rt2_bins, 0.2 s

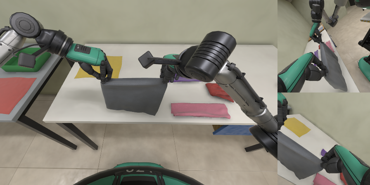R 391 -92 1059, 10 5 -99, 99 1 10, 0, tips 13 45 124, 22 52 126, 2 49 124, -13 47 122, -27 49 109. L 393 127 1060, 2 -14 -99, -11 98 -14, 0, tips 9 -46 123, 21 -44 124, 8 -56 128, -12 -47 122, -27 -49 109. Base. Head 0 49. Camera 104 0 1359, 61 0 -79, 0 -100 0

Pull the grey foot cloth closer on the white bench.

0 128 128 128 128 128 128 255 128 128 128 128 128 128 128 128 128 128 128 128 128 128 128 128 128 127 128 116 131 255 128 128 128 128 128 128 128 128 128 128 128 128 128 128 128 128 128 128 128 128
